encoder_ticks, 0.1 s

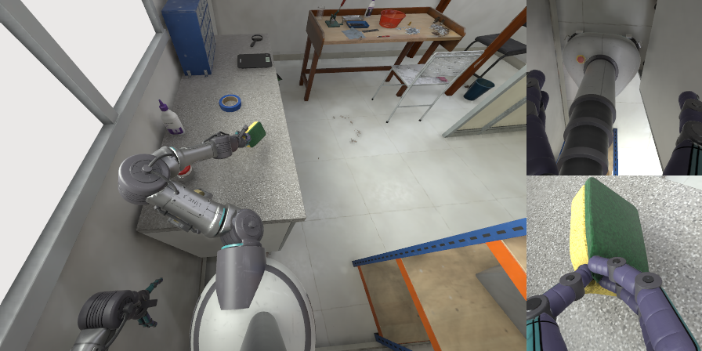R joints 125 14 -90 128 -55 13 -138, -4 -544 100, -47 -70 -54, -72 66 -24, 0, tips 0 -19 95, 8 -10 92, -8 -6 95. L joints 108 2 77 97 107 76 1, 272 -48 6, 0 0 -100, 0 -100 0, 83, tips 0 50 96, 8 -49 97, -8 -49 97. Torso joints 241. Camera -25 -68 595, -4 -52 -85, -100 8 0
3470,2206,1020,3505,1420,2192,475,0,0,-19,95,8,-10,92,-8,-6,95,3281,2075,2925,3156,3267,2915,2058,83,0,50,96,8,-49,97,-8,-49,97,241

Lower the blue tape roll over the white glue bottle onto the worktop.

3486,2182,1019,3554,1307,2153,408,0,0,3,85,8,-21,84,-8,-21,82,3281,2075,2925,3156,3267,2915,2058,83,0,50,96,8,-49,97,-8,-49,97,241
